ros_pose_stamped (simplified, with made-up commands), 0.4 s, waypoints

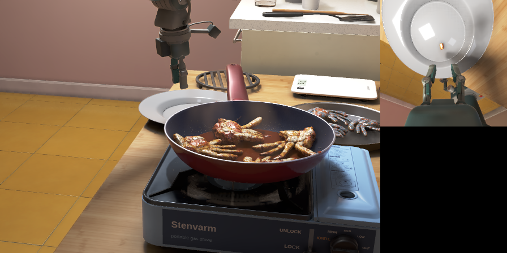R 324 646 100, 6 12 -99, 69 -72 -5, 30. Camera 741 -532 477, -29 88 -36, 95 32 1
pose: {position: {x: 0.3239, y: 0.6460, z: 0.1001}, orientation: {x: -0.926, y: -0.371, z: -0.050, w: 0.046}}
gripper: {position: 0.0297}

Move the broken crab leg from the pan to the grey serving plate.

finished: true
